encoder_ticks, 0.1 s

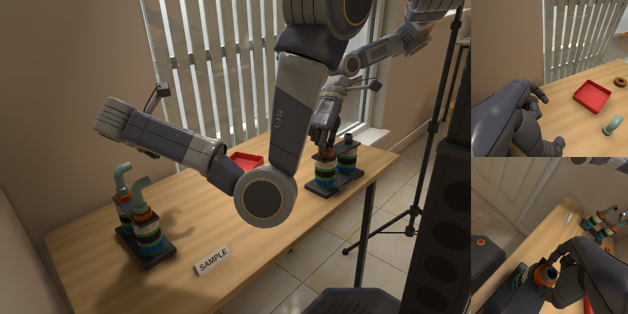R joints 56 59 -125 121 62 -47 -27, 229 -30 132, -1 0 -100, -14 99 0, 20, tips 14 23 124, 18 71 125, 7 45 63, -10 43 56, -22 42 51. L joints 85 31 -55 89 74 -90 -16, 423 320 202, -10 -59 -80, -99 17 0, 43, tips 15 -7 120, 15 -86 120, 6 -43 74, -10 -40 66, -21 -39 60. Torso joints 657. Base. Camera -208 634 534, 70 -54 -46, -65 -76 -9
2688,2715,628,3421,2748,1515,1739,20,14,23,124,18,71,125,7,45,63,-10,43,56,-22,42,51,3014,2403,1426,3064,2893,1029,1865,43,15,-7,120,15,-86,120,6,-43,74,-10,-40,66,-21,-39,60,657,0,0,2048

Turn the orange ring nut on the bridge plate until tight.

2661,2735,643,3407,2808,1516,1681,21,14,21,124,18,72,125,7,45,63,-11,43,56,-22,42,51,3014,2404,1426,3064,2894,1028,1866,43,15,-8,119,15,-86,120,6,-43,74,-10,-40,66,-21,-39,60,657,0,0,2048
